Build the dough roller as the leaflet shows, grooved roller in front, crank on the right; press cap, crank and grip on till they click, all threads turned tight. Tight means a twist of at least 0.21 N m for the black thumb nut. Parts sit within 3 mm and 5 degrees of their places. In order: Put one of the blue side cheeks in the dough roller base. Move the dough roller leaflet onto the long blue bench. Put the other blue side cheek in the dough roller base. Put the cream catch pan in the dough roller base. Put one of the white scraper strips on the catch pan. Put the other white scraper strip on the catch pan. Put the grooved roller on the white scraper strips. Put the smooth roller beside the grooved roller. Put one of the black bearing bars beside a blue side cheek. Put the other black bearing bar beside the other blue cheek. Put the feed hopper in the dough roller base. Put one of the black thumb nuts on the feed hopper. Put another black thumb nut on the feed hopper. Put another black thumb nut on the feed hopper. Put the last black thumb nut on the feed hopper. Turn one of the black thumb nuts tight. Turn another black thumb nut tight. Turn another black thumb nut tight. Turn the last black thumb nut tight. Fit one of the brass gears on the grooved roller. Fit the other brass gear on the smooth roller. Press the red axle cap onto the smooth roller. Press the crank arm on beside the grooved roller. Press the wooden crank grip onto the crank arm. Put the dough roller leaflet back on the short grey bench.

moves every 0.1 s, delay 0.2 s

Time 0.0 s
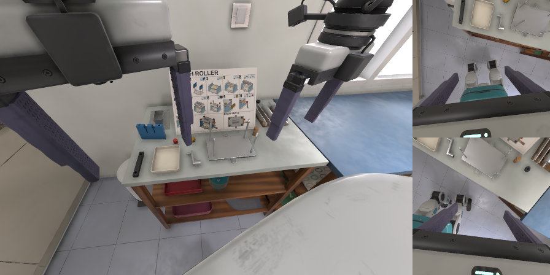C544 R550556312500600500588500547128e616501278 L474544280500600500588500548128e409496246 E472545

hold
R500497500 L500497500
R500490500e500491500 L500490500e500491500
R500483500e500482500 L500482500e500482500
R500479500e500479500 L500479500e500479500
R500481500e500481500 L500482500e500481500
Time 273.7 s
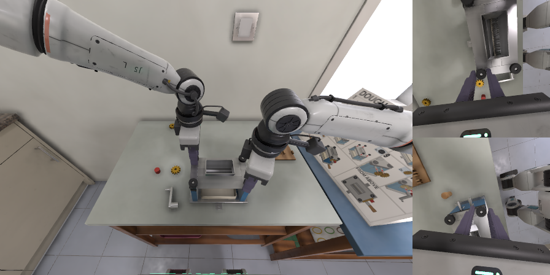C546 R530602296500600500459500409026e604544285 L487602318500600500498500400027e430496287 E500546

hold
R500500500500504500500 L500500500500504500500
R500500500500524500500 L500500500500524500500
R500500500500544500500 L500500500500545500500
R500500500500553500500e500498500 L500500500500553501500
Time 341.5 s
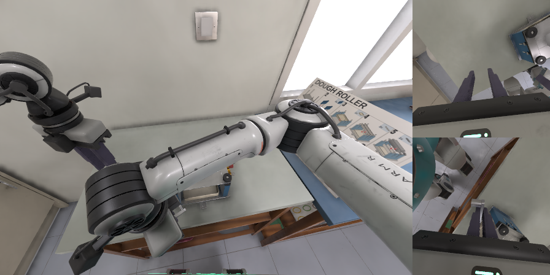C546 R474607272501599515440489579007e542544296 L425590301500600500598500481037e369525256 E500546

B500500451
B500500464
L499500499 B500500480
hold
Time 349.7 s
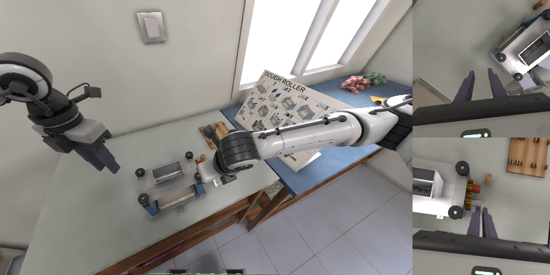C546 R502614309485594532591500542007e586540294 L425590301500600500598500481037e368525252 E500546

R497500500 L499500499
hold
hold
hold
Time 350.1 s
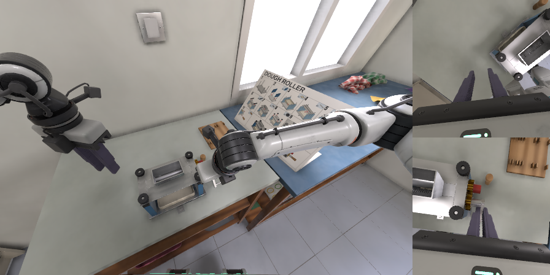C546 R502614309486594532591500542007e586540295 L425590301500600500598500481037e367525252 E500546

R500500500500500500513
L500501501
hold
L501500500
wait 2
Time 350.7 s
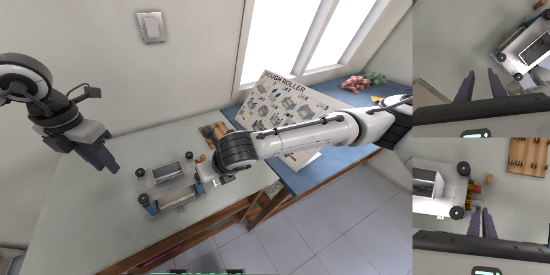C546 R502614309486594532591500542020e586540295 L425590301500600500598500481037e368525252 E500546

hold
R501494498
R502488496
R503486495
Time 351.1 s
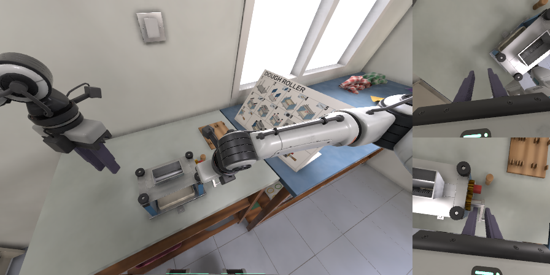C546 R502613308486594532591500542020e586539294 L425590301500600500598500481037e368525252 E500546

R503487495
R501492497
hold
R500500500
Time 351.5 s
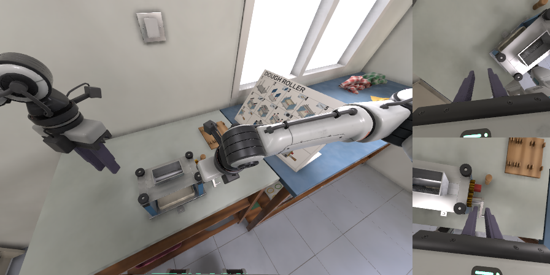C546 R503608307485594532591500542020e587537294 L425590301500600500598500481037e368525252 E500546

hold
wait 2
R504495500499501501500
R511489499497504502522
R524480498491510504500
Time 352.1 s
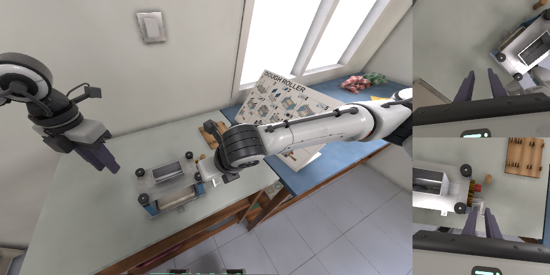C546 R503608306485594532591500542020e588536294 L425590301500600500598500481037e368525252 E500546

R535473500486516506500
R536470507483520507500e537487476
R529470514480522506500e524489483
R505478524479522505500
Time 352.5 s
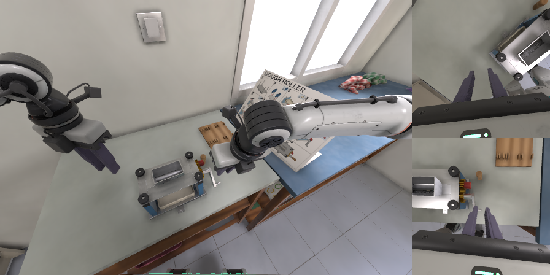C546 R515598307483597519597512523026e603532285 L425590301500600500598500481037e367525252 E500546

R482489533479522503500
R472501537479522501500
R470508539481521500500
R475514535484518499500
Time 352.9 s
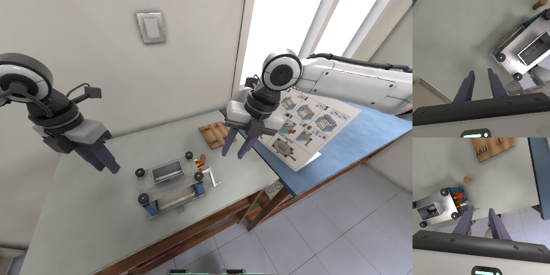C546 R515590319479598494597520484042e593532291 L425590301500600500598500481037e368525252 E500546

R481516531487515498500
R485517528488513497500
R485522524489512497500
R483531518491511497500
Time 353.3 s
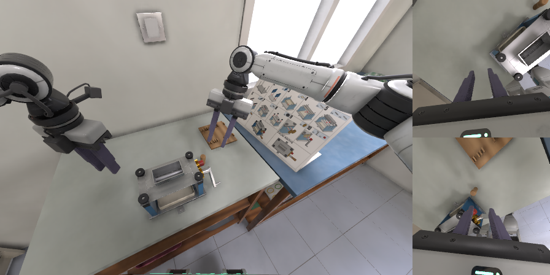C546 R504595333476594475589510455042e571536299 L425590301500600500598500481037e368525252 E500546

R485534511493508497500
R490527503497504498500
R495517499
R499508499
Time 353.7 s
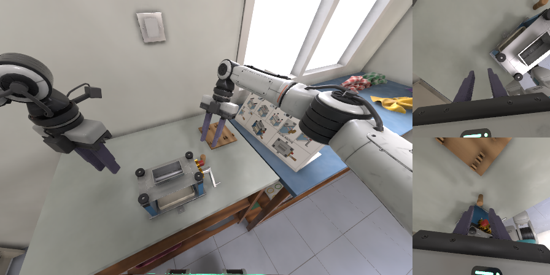C546 R498607340476590465582500442042e553543299 L425590301500600500598500481037e368525252 E500546

hold
hold
hold
hold
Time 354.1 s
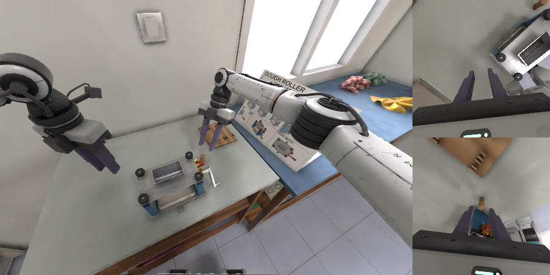C546 R497611339476591466581500442042e554544299 L425590301500600500598500481037e368525252 E500546

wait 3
R499504498
R498509496
R496516493
R493522490e504509499
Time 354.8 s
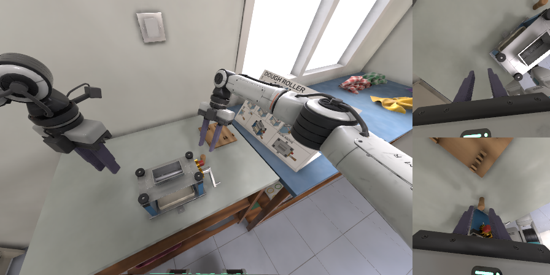C546 R497612338476591466581500442042e554545299 L425590301500600500598500481037e368525252 E500546

R493524490e502509499
R494520492
R496514495
R498508497
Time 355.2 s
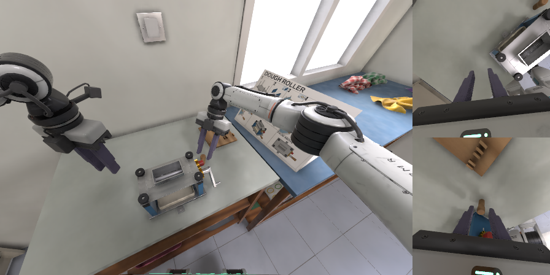C546 R494622334476591466581500442042e555549299 L425590301500600500598500481037e368525252 E500546

R499503499
hold
hold
R500500500499500501460
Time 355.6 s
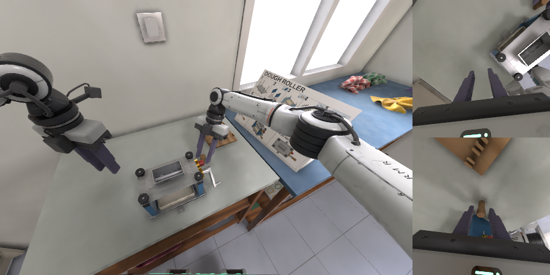C546 R493624334476591466581500442042e555551298 L425590301500600500598500481037e368525252 E500546

R500500500499500501460
R500500500500500500460
hold
R500500500500500500464
hold
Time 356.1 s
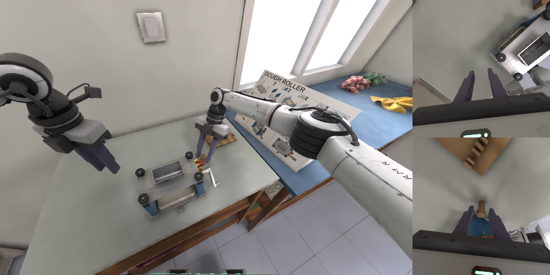C546 R493624334475591465581500442025e555551298 L425590301500600500598500481037e368525252 E500546

hold
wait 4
R502496499500499500500
R504492497500497502500
R509490495501490508500
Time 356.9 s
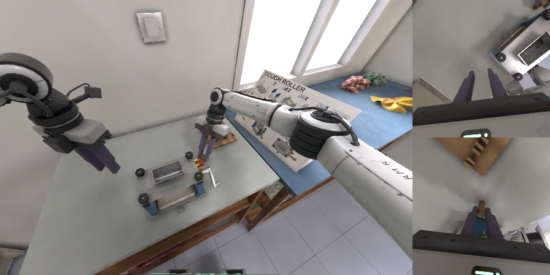C546 R493624334475590465582500442022e556551298 L425590301500600500598500481037e368525252 E500546

R514491492501483514500
R516494489501476520500 L500500500
R516498488503472524500
R517500488505471526500
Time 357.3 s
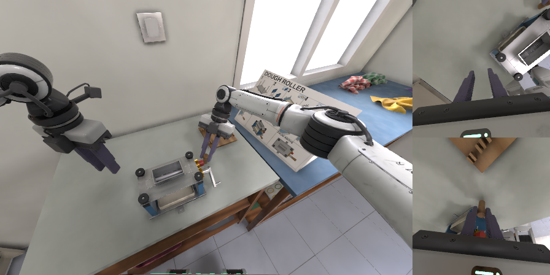C546 R498620331469587461590514459022e566553298 L425590301500600500598500481037e367525252 E500546

R517500488506472528500e520513493
R517501488507473529500
R517501488509474530500
R517501488510476530500
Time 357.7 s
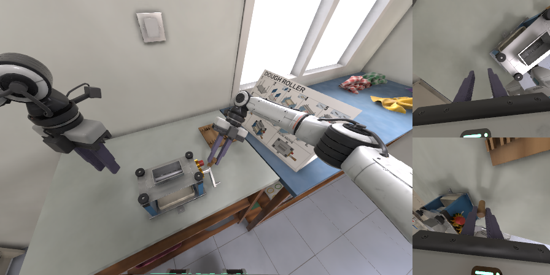C546 R505620326454574451584553501022e575559294 L425590301500600500598500481037e367525252 E500546

R518502488511478531500
R517502488513479532500
R517501488514481532500
R517501488515483533500
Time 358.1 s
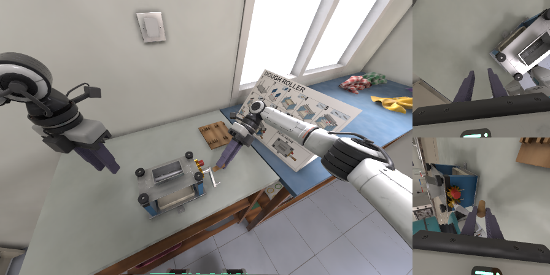C546 R513620320441557442544582537022e580567290 L425590301500600500598500481037e368525252 E500546

R516501488515484533500
R513502486514487529500e501510494
R507502486512491524500e505509493
R503502489508495515500
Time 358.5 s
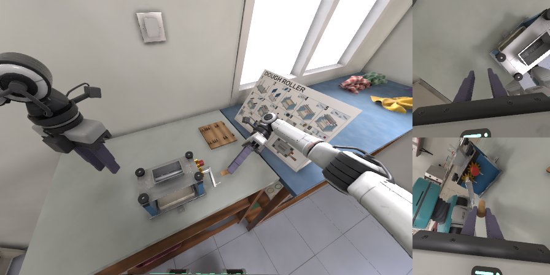C546 R520621315432538437490580560022e581573286 L425590301500600500598500481037e367525252 E500546

R499501493503497507500
R498499497501499502500
hold
R500500500
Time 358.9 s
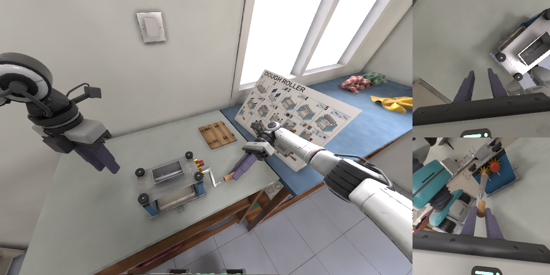C546 R521621311430531436470570565022e583576285 L425590301500600500598500481037e367525252 E500546

hold
hold
hold
R498500498
R496500497
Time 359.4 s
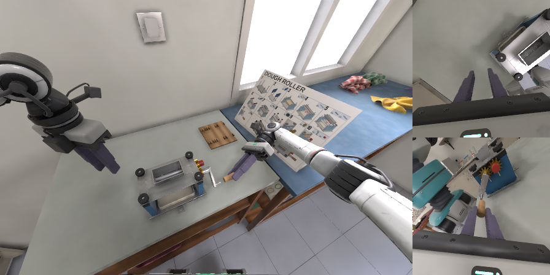C546 R521621311430531436471570566022e583576284 L425590301500600500598500481037e368525252 E500546

R493499495499499500500
R491499494
R491499495
R494499497499500500500
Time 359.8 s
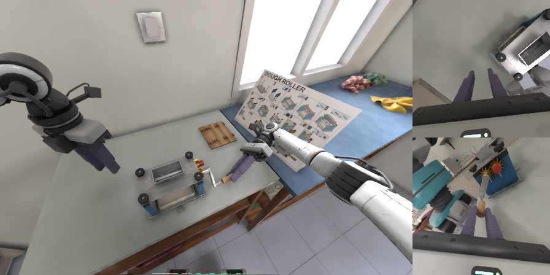C546 R518621308431531435470570565022e584577284 L425590301500600500598500481037e368525252 E500546

R495500498
hold
R499500499
hold
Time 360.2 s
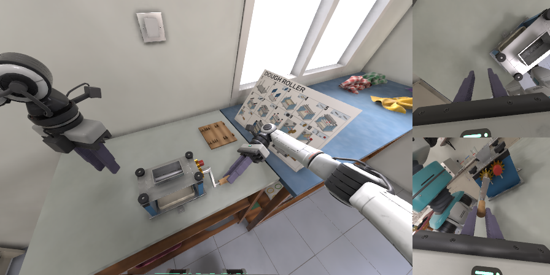C546 R516621307431530434470571564022e584577283 L425590301500600500598500481037e368525252 E500546

R500500500
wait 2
R499500500
R498500499
R496500498
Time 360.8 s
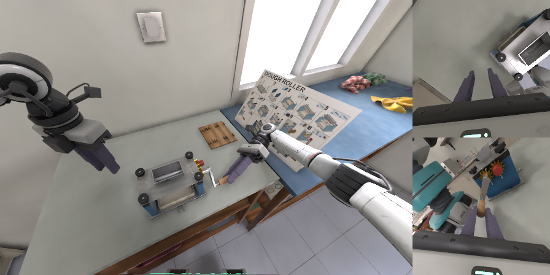C546 R516621307431530435470571564022e584577283 L425590301500600500598500481037e368525252 E500546

R494500497
R493500497
R492500496
R492500496
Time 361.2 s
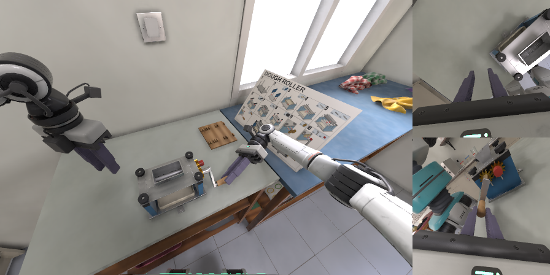C546 R514621306431530434470571564022e584578283 L425590301500600500598500481037e368525252 E500546

R492500496
R489500495
R486500494 L498500499
R486500494
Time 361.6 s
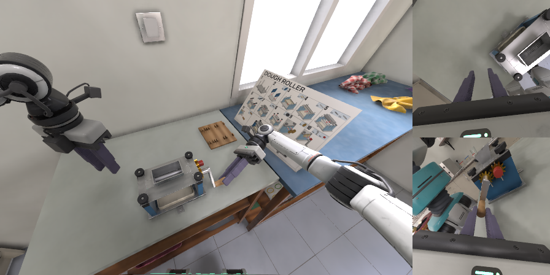C546 R512621305431530435471571564022e584579282 L425590301500600500598500481037e367525252 E500546

R485500493
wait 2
R487500494
R489500495
R494500497
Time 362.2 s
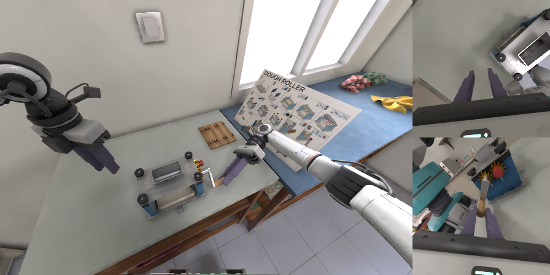C546 R512621305431531435471571564022e583579282 L425590300500600500598500481037e367525252 E500546

R498500499
R502500501 L500500500
R504500501 L501500501
R505500501
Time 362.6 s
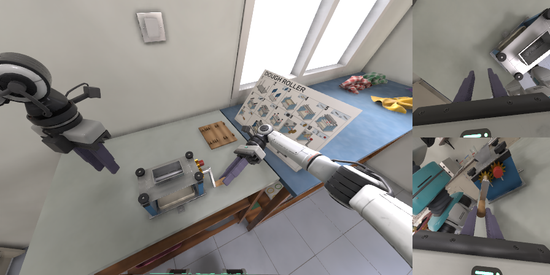C546 R513621306431530435470571564022e584579282 L425590301500600500598500481037e368525252 E500546

R505500501 L501500500
hold
hold
R502500500
R501500499
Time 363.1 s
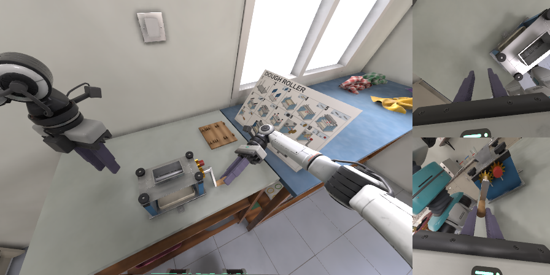C546 R513621306430530435470571564022e584579282 L425590301500600500598500481037e368525253 E500546

R500500499 L500500500
R498500499
R498501500503499501500
R497503502507499503500
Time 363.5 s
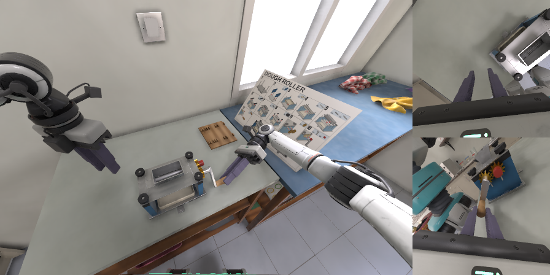C546 R513621306430530435470571564022e584579282 L425590301500600500598500481037e368525252 E500546

R496505504512500506500e507499498 L498500499
R495506507517500508500
R495506509519500509500 L500500500
R496506509520500510500 L501500501
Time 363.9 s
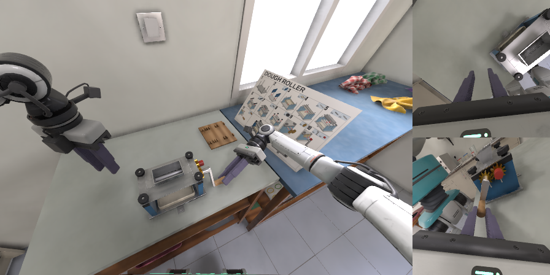C546 R512623308428536441465555576022e587579281 L425590300500600500598500481037e367525252 E500546

R496505510520500510500
R496504511520500509500
R496503511520500509500
R496502510518500509500
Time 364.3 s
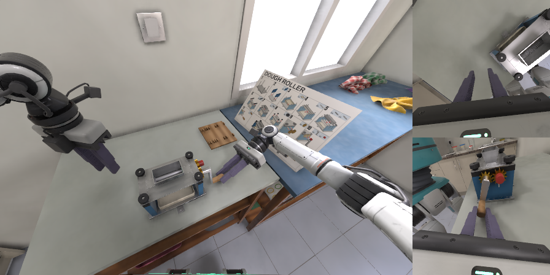C546 R509625313422541452459524588022e591581277 L425590301500600500598500481037e367525252 E500546

R497501507513500506500
R498500505508500504500
R499500502504500502500
R500500501
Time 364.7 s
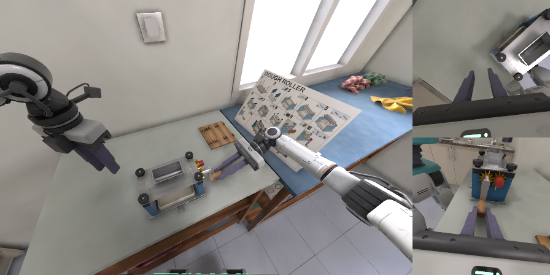C546 R508626316418542461458501591022e593583274 L425590301500600500598500481037e367525252 E500546

hold
hold
R500500500500500500512
hold
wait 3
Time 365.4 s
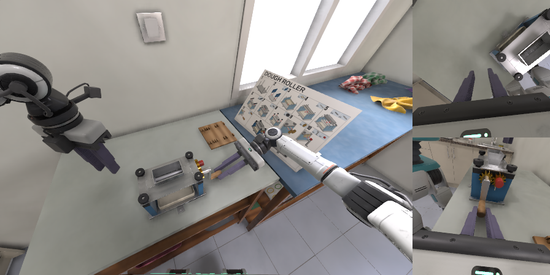C546 R508626316418542462458500591022e593583274 L425590301500600500598500481037e367525252 E500546

hold
R504498502
R512494505
R517491508e507490504
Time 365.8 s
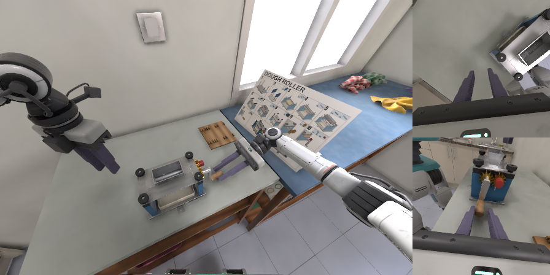C546 R508626316418542462458500591034e593583274 L425590301500600500598500481037e367525252 E500546

R518490508
R514493506
R507497503
hold
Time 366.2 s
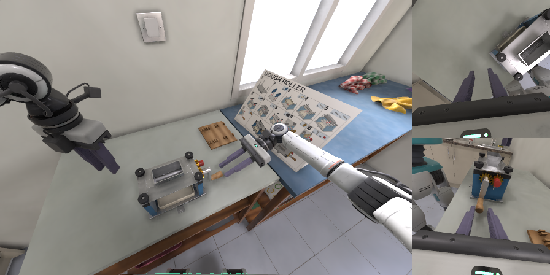C546 R515622319418542462458500591034e596579275 L425590301500600500598500481037e367525252 E500546

hold
hold
hold
R498501498498500499500
R496503496496500498500
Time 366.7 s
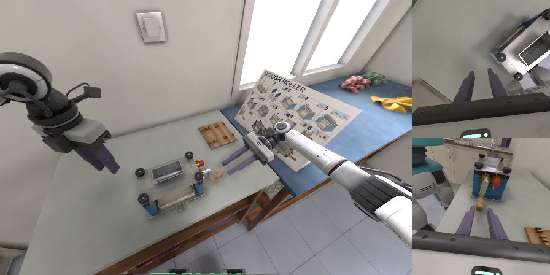C546 R516621320418542462458500591034e596579276 L425590301500600500598500481037e367525252 E500546

R492505493495500497500
R489506491494500497500
R488507492
R488507495501500501500
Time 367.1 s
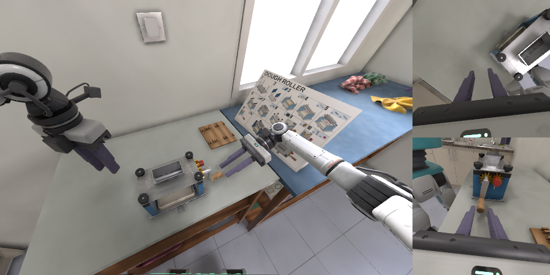C546 R513623317419542459458508590034e594580276 L425590301500600500598500481037e367525252 E500546

R489505498506500503500
R492503503510500504500
R495501506513500506500
R497500507513500506500
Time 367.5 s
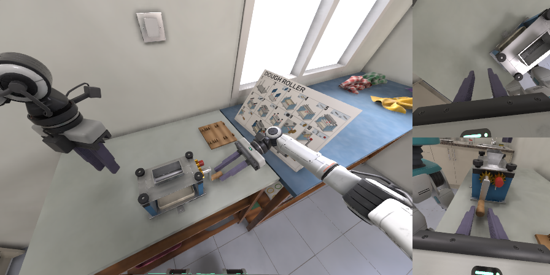C546 R508626316418543462458500591034e593582275 L425590301500600500598500481037e367525252 E500546

R498499506510500505500
R498499504507500503500
hold
hold
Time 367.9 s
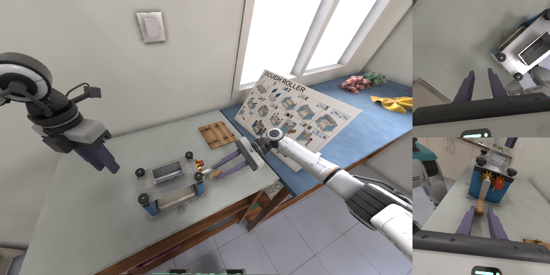C546 R507625319415542468458482589034e594584272 L425590301500600500598500481037e367525252 E500546

R501501498495500498500
R503501495491500496500
R503500494489500495500
R503500494490500495500
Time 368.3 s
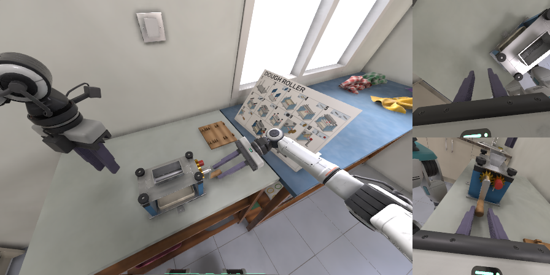C546 R507626318416542466458489590034e594583273 L425590301500600500598500481037e368525252 E500546

R501500497494500497500
hold
hold
hold
